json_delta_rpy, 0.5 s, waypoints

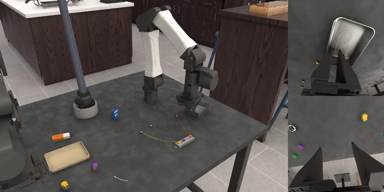R 397 -296 121, -1 0 -100, -7 100 0, 75. L 253 391 23, 1 -2 -100, 91 42 0, 14. Camera 892 -250 575, -75 46 -48, 52 85 0

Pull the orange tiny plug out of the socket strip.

{"right": {"position": {"x": 0.0, "y": 0.1, "z": 0.0}}, "left": {"position": {"x": 9.2, "y": 0.7, "z": 38.6}, "rotation": {"roll": 0.0, "pitch": -0.2, "yaw": 6.9}}}
